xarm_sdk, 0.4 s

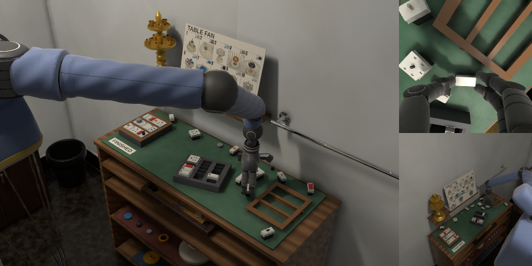R 763 -579 51, -3 -1 -100, -86 -52 3, 40, tips 0 -32 176, 15 31 178, -15 31 178. Base. Camera -388 -1335 1238, 62 55 -56, 66 -75 -1
arm.set_servo_cartesian([762.8, -578.8, 51.4, 178.3, 0.2, -59.0])
arm.set_gripper_position(226)
arm.move_thumb(0.0, -32.0, 176.1)
arm.move_index(15.2, 31.1, 177.6)
arm.move_middle(-15.2, 30.9, 178.0)
base.move(0.0, 0.0, 0.0)

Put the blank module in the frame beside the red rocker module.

arm.set_servo_cartesian([763.1, -578.7, 53.2, 178.3, 0.2, -59.0])
arm.set_gripper_position(132)
arm.move_thumb(0.0, -13.9, 171.0)
arm.move_index(15.2, 17.2, 174.5)
arm.move_middle(-15.2, 16.5, 174.7)
base.move(0.0, -0.1, 0.0)
